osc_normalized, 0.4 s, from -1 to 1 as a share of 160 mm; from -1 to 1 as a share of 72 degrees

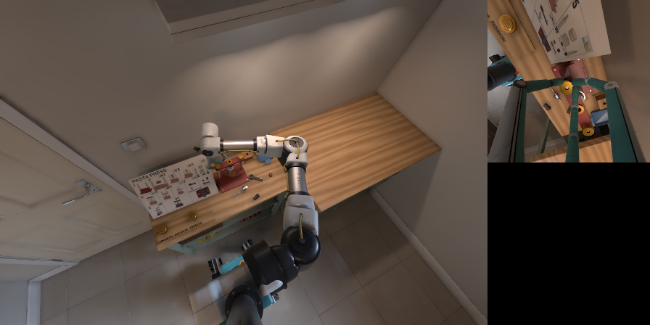R 586 -129 232, 1 0 -100, 58 -81 0, 18, tips 0 -18 198, 11 7 197, 4 15 194. Camera 44 -32 1211, 44 -22 -87, -44 -90 0

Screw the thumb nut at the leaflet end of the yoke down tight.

[0.001, -0.003, 0.000, -0.001, 0.001, -0.256, 0.99, -0.003, -0.009, 0.006, -0.009, -0.040, -0.008, 0.055, 0.074, 0.003]
